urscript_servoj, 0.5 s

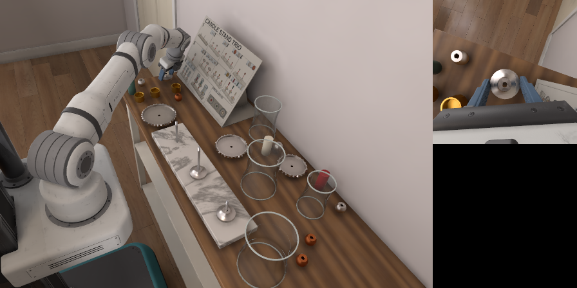R joints -47 74 42 26 57 98, 530 625 39, -17 36 -92, 90 43 0, 57. Torso joints 480. Base. Camera 117 -595 865, 36 62 -70, 89 -45 6
servoj([-0.8199, 1.2924, 0.7364, 0.4571, 1.0025, 1.7156])
rq_move(122)
set_torso([0.480])
set_base([0.000, 0.000, 0.0000])

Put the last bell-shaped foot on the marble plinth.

servoj([-0.7415, 0.9522, 1.2515, 0.5183, 0.8816, 1.5419])
rq_move(133)
